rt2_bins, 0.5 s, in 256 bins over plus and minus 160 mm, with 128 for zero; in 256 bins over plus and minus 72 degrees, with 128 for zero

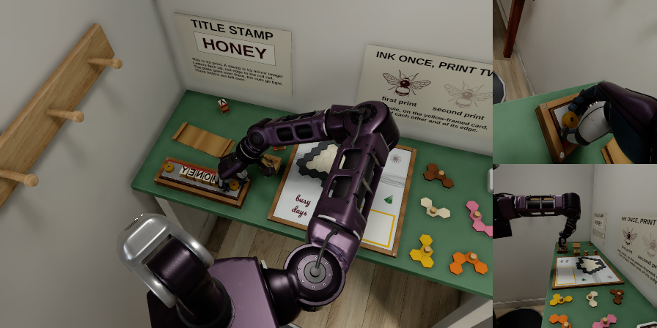R 448 -103 42, 0 -1 -100, 10 99 -1, 29, tips 13 19 105, 20 60 105, 5 60 105, -8 33 55, -18 33 50. Base. Camera -107 -69 980, 54 -7 -84, -29 -95 -10

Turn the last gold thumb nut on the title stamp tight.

0 128 128 128 128 129 225 163 128 128 128 128 128 128 128 128 128 128 128 128 128 128 128 128 128 128
